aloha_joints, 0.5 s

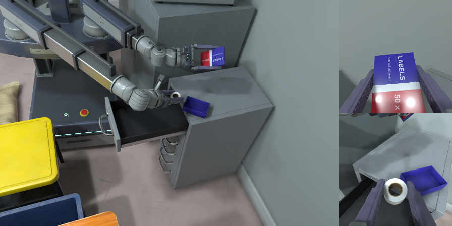R joints -39 167 167 59 -86 92, 508 461 681, -48 72 -51, 83 56 2, 41. L joints 33 6 13 -92 -49 -119, 435 634 808, 14 99 3, 86 -11 -50, 72. Torso joints 314. Camera 1271 187 1533, -61 20 -77, 20 97 10
[0.573, 0.006, 0.013, -1.605, -0.857, -2.073, 0.90, -0.677, 0.167, 0.167, 1.034, -1.494, 1.598, 0.51, 0.314]

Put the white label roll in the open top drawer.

[0.573, 0.006, 0.013, -1.605, -0.857, -2.073, 0.83, -0.662, 0.115, 0.115, 0.840, -1.346, 1.760, 0.45, 0.314]
